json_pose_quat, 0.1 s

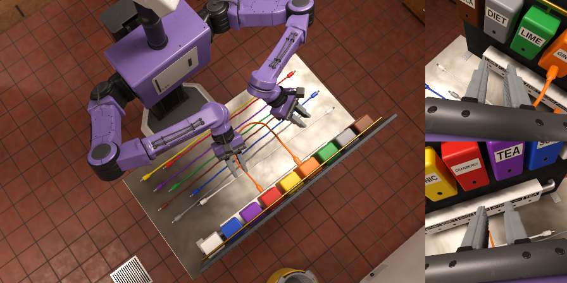R 549 -68 300, 80 -17 -57, -21 -98 0, 26. L 559 203 316, 75 32 -57, 40 -92 0, 26. Base. Camera 595 -213 1345, -16 13 -98, 64 77 -1
{"right": {"position": [0.549, -0.068, 0.300], "rotation": [0.047, 0.882, -0.093, 0.460], "gripper": 0.026}, "left": {"position": [0.559, 0.203, 0.316], "rotation": [0.093, -0.868, -0.179, -0.453], "gripper": 0.026}, "base": [0.000, 0.000, 0.000]}

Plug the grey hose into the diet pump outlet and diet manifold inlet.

{"right": {"position": [0.543, -0.127, 0.300], "rotation": [0.103, 0.864, -0.200, 0.451]}, "left": {"position": [0.551, 0.227, 0.312], "rotation": [0.136, -0.847, -0.262, -0.442]}}
